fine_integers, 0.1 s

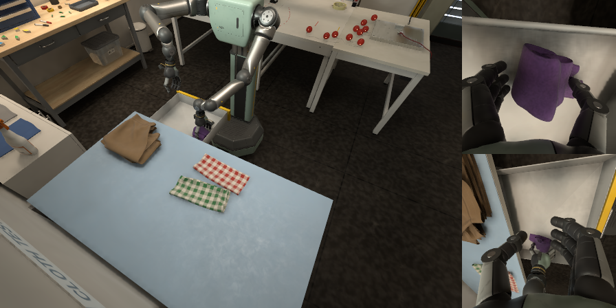R 553 -185 953, 21 -1 -98, -98 -1 -21, 40, tips 0 -29 145, 23 28 146, 0 28 147, -23 28 147. L 593 46 710, 2 -1 -100, 100 0 2, 103, tips 0 62 145, 23 -60 146, 0 -59 147, -23 -59 147. Base. Camera 1394 723 1824, -52 -29 -80, -49 87 0
55332,-18547,95300,-21257,20982,-2324,3972,0,-2946,14543,2303,2760,14645,0,2796,14691,-2303,2775,14651,59254,4641,71005,22095,22000,117,10342,0,6176,14496,2303,-5983,14642,0,-5936,14658,-2303,-5946,14652,0,0,0

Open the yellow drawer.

55328,-18571,95296,-21263,20985,-2337,3955,0,-2882,14536,2303,2732,14637,0,2725,14684,-2303,2696,14643,58996,4706,71038,22087,22018,128,10365,0,6222,14485,2303,-6022,14635,0,-5993,14626,-2303,-5984,14645,13,12,0
